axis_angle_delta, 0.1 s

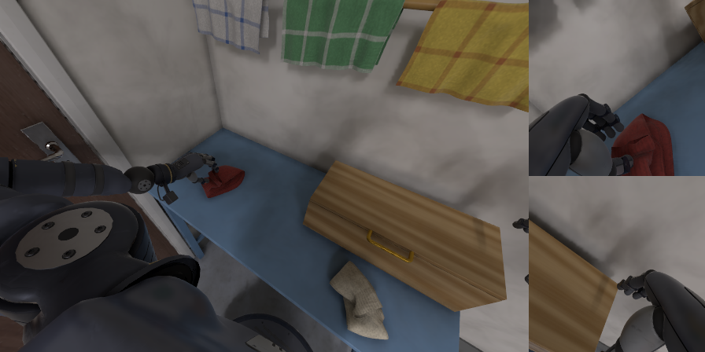R 499 -260 233, 0 0 -100, 100 0 0, 96, tips 15 -12 123, 21 106 124, 4 106 125, -13 107 122, -28 104 102. L 390 467 73, 50 -8 -86, -86 13 -50, 33, tips 15 -22 124, 21 -70 126, 4 -70 125, -13 -71 122, -28 -71 109. Base. Head 35 48. Camera 115 45 585, 55 38 -74, 57 -82 0

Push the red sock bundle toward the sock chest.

right position: 0.0 0.0 0.0
left position: -0.2 0.0 0.3; gripper: 3.6; thumb: 0.0 0.1 0.0; index: 0.0 -0.2 -0.1; middle: 0.0 -0.3 0.0; ring: 0.1 -0.1 -0.1; little: 0.1 -0.3 -0.1
base: 0.0 0.0 0.0
